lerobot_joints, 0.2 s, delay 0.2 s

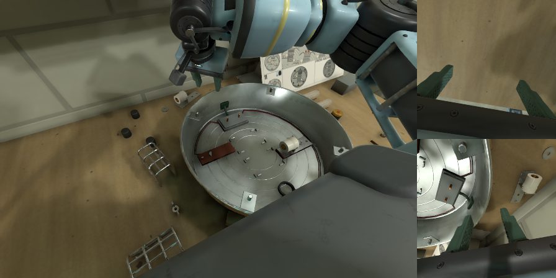R joints 128 35 -90 99 -104 101 108, 575 -217 129, 28 -28 -92, 73 68 1, 48. L joints 42 100 3 128 108 -96 38, 342 412 149, 0 -1 -100, 0 -100 1, 110. Torso joints 379. Base. Head -26 52. Camera 192 -33 414, 56 -27 -78, -43 -90 0
{"right_j1.pos": 128.1, "right_j2.pos": 35.2, "right_j3.pos": -90.1, "right_j4.pos": 98.6, "right_j5.pos": -104.2, "right_j6.pos": 101.2, "right_j7.pos": 107.8, "right_grip.pos": 43, "left_j1.pos": 41.8, "left_j2.pos": 100.5, "left_j3.pos": 2.9, "left_j4.pos": 128.0, "left_j5.pos": 108.3, "left_j6.pos": -95.5, "left_j7.pos": 38.1, "left_grip.pos": 100, "t1.pos": 378.8, "forward.pos": 0.0, "left.pos": 0.0, "turn_left.pos": 0.0, "pan.pos": -25.7, "tilt.pos": 51.7}

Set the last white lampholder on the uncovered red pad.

{"right_j1.pos": 130.3, "right_j2.pos": 14.3, "right_j3.pos": -101.2, "right_j4.pos": 68.7, "right_j5.pos": -100.3, "right_j6.pos": 97.9, "right_j7.pos": 117.0, "right_grip.pos": 43, "left_j1.pos": 41.8, "left_j2.pos": 100.7, "left_j3.pos": 3.5, "left_j4.pos": 127.9, "left_j5.pos": 108.8, "left_j6.pos": -95.7, "left_j7.pos": 38.2, "left_grip.pos": 100, "t1.pos": 376.0, "forward.pos": -0.1, "left.pos": -0.1, "turn_left.pos": 0.0, "pan.pos": -25.6, "tilt.pos": 51.7}
